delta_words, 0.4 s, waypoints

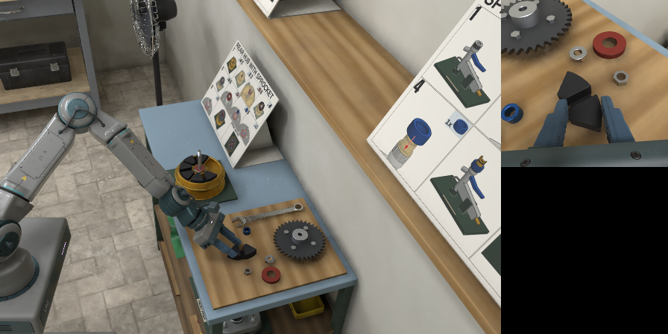R 2 1195 1006, 76 63 -19, -25 0 -97, 37. Base. Camera 2067, 3 66 75, 100 -4 0

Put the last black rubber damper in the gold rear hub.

R left 1 up 23 away 3 ccw 1 close 36 B500500500
